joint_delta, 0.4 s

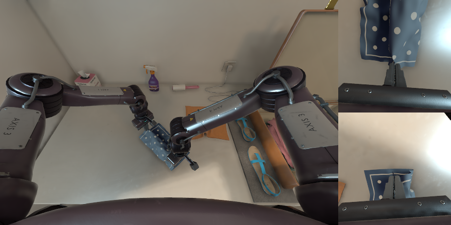R joints 91 12 -126 108 -56 -12 138, 343 -45 64, 3 -2 -100, -71 70 -4, 2. L joints 89 23 -123 78 -54 5 12, 529 139 64, 3 -3 -100, -70 71 -4, 1. Torso joints 801. Base. Head 0 52. Camera 132 1 725, 62 0 -79, 0 -100 0

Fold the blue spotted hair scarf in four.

R468543501467519497427498 L470436495407494529487499 B500500500 E500500
